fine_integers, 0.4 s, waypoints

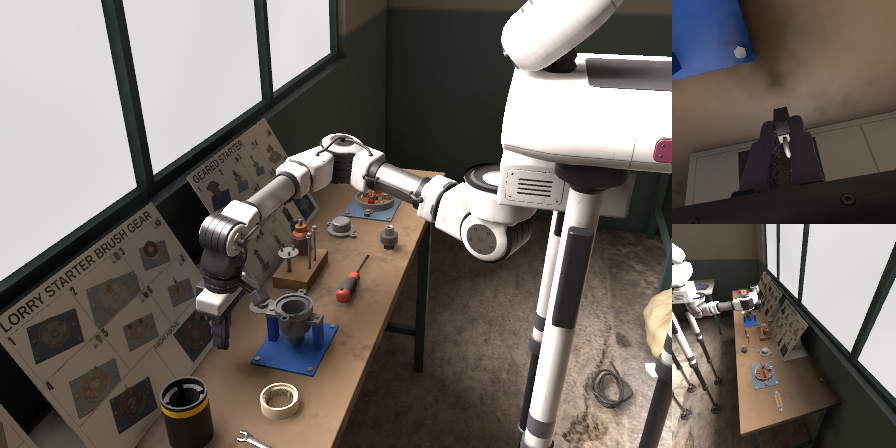R 709 241 67, 13 2 -99, -1 100 2, 11. Base. Camera 200 1054 793, 28 -84 -47, -95 -31 -3
70860,24095,6719,-57,30107,298,1071,0,0,0

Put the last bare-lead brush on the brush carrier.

70048,13962,11380,7345,30175,583,0,-8,-12,0
